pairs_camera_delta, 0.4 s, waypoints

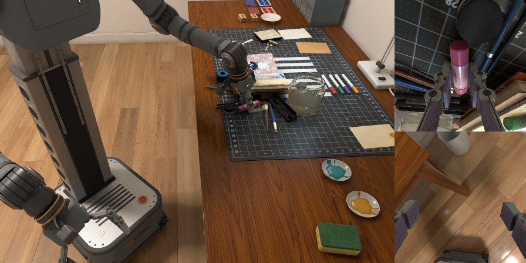R -191 263 686, 61 69 39, -65 72 -25, 106. L 187 -103 1178, 30 62 72, -47 -57 68, 20. Camera 755, 0 -73 -68

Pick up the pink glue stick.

R: position x=+15 y=-11 z=+4 rotation rx=+6.2 ry=+3.8 rz=+1.5 grip=+1 | L: position x=+0 y=-19 z=-24 rotation rx=-0.3 ry=-0.1 rz=+0.0 grip=-20
